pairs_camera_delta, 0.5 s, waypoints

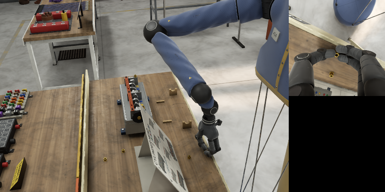R 305 272 1574, 5 85 53, 52 43 -74, 2, tips 0 -15 158, 15 6 158, -15 13 160. Base. Camera 1081, -5 -85 -52

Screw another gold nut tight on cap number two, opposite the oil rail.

position x=-2 y=-15 z=-9 rotation rx=+0.1 ry=-0.5 rz=-0.4 grip=-2 thumb thumb_x=+0 thumb_y=+5 thumb_z=-3 index index_x=+0 index_y=+0 index_z=+0 middle middle_x=+0 middle_y=-8 middle_z=-4 | base forward=+0 left=+0 turn_left=+0.0
